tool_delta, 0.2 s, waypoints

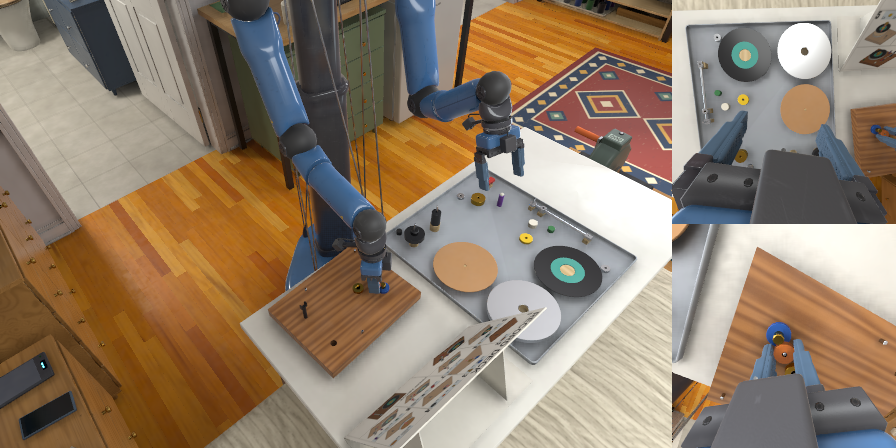R 38 1042 748, 5 100 -1, -17 0 -98, 27. L 359 825 898, 17 92 -35, -90 0 -43, 94. Base. Camera 1109, -5 73 68, 100 6 0

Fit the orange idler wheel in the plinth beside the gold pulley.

R500499499500500500537 L500500500 B500500500
